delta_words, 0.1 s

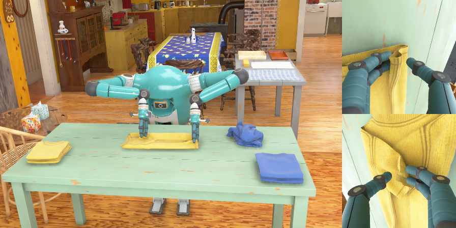R -202 837 1894, -7 91 -41, 14 42 90, 26, tips 0 -22 146, 12 21 147, -12 21 147. L 93 846 1802, -8 83 -56, -13 -56 -82, 27, tips 0 23 146, 12 -21 147, -12 -21 147. Base. Camera 1661, -2 35 94, 100 4 0

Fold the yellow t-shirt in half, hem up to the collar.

R up 2 away 2 open 3t500498500i500502500m500502500 L up 2 away 1 open 3t500502500i500498500m500498500 B500500500
